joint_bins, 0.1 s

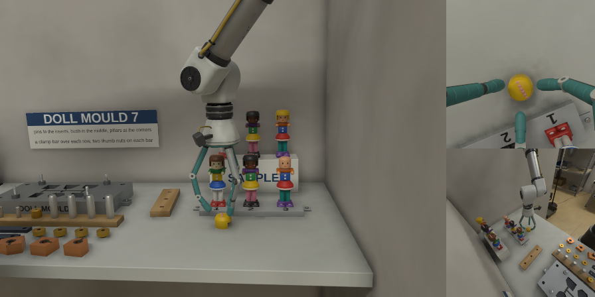R joints 29 94 -87 123 52 -42 30, 246 -496 46, 0 0 -100, 96 29 0, 48, tips 0 -31 200, 27 16 199, -26 15 199. Torso joints 533. Base. Camera -541 -339 344, 96 -20 -20, -21 -98 -3

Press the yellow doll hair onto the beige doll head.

127 126 127 125 126 129 129 70 128 128 128 128 128 128 128 128 128 128 128 128 128
